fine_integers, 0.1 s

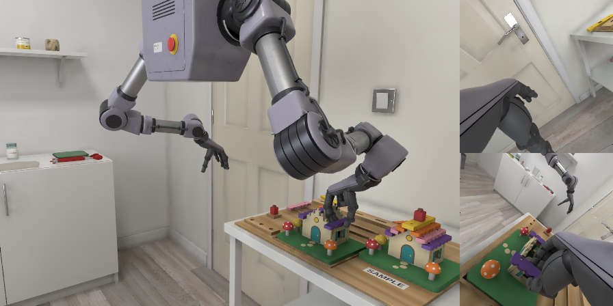R 268 -299 889, 3 2 -100, -4 100 1, 24, tips 15 27 124, 22 66 125, 5 66 125, -12 42 58, -28 40 52. L 329 387 892, 0 1 -100, -100 0 0, 96, tips 15 12 123, 26 -105 124, 5 -106 125, -16 -106 122, -40 -102 103. Base. Camera -496 -839 1237, 58 79 -18, 81 -59 1
26827,-29896,88913,-543,31155,229,2412,1470,2680,12427,2217,6603,12514,500,6581,12527,-1165,4196,5787,-2765,3981,5195,32880,38692,89167,-22184,22187,107,9600,1504,1198,12309,2592,-10541,12444,500,-10618,12530,-1611,-10632,12169,-3972,-10201,10319,0,0,0

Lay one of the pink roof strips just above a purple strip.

27189,-30108,90118,-273,31198,210,2929,1473,2410,12427,2214,6873,12511,500,6893,12527,-1164,4044,6398,-2714,3725,5761,32868,38659,89162,-22184,22186,105,9600,1500,1195,12309,2592,-10540,12444,500,-10617,12531,-1612,-10632,12169,-3972,-10201,10319,4,-5,1
